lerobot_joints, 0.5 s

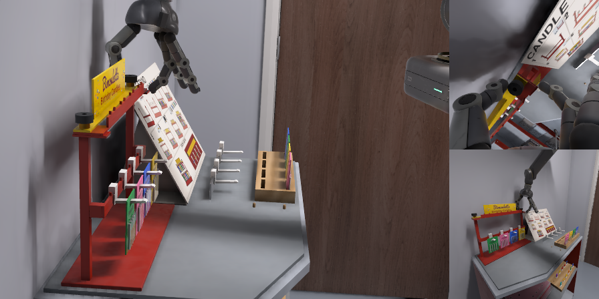R joints 38 42 21 84 -20 52 131, 702 -229 303, 25 7 -97, -93 -27 -26, 62, tips 0 -44 176, 30 125 157, 0 41 178, -30 124 157. Torso joints 922. Base. Camera 775 1271 564, -17 -95 -27, -99 17 4
{"j1.pos": 37.6, "j2.pos": 41.6, "j3.pos": 21.0, "j4.pos": 84.4, "j5.pos": -20.1, "j6.pos": 51.7, "j7.pos": 131.1, "grip.pos": 40, "thumb_x.pos": 0.0, "thumb_y.pos": -44.2, "thumb_z.pos": 175.6, "index_x.pos": 30.3, "index_y.pos": 124.8, "index_z.pos": 156.9, "middle_x.pos": 0.0, "middle_y.pos": 40.7, "middle_z.pos": 177.9, "ring_x.pos": -30.3, "ring_y.pos": 124.5, "ring_z.pos": 157.1, "t1.pos": 922.4, "forward.pos": 0.0, "left.pos": 0.0, "turn_left.pos": 0.0}

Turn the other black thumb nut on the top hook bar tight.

{"j1.pos": 38.4, "j2.pos": 41.4, "j3.pos": 21.1, "j4.pos": 84.7, "j5.pos": -19.9, "j6.pos": 51.7, "j7.pos": 130.3, "grip.pos": 40, "thumb_x.pos": 0.0, "thumb_y.pos": -43.0, "thumb_z.pos": 175.7, "index_x.pos": 30.3, "index_y.pos": 124.9, "index_z.pos": 157.2, "middle_x.pos": 0.0, "middle_y.pos": 40.8, "middle_z.pos": 177.8, "ring_x.pos": -30.3, "ring_y.pos": 124.4, "ring_z.pos": 157.2, "t1.pos": 922.4, "forward.pos": 0.1, "left.pos": 0.0, "turn_left.pos": 0.0}
